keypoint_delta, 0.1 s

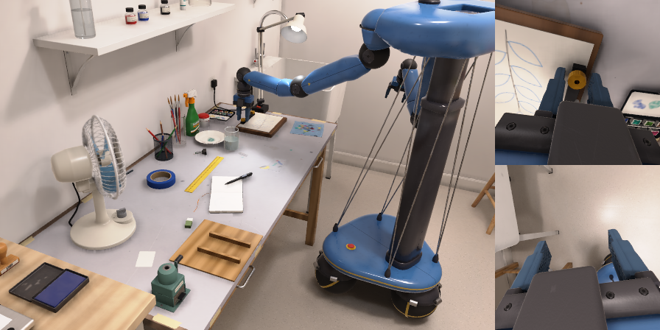R 824 799 2240, -2 90 43, 94 16 -30, 80. L -4 847 2021, 0 100 0, -94 0 35, 33. Base. Camera 1660, 1 48 87, 100 -2 0

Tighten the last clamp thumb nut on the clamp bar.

R500500500 L500500500497501474503500527 B500500500
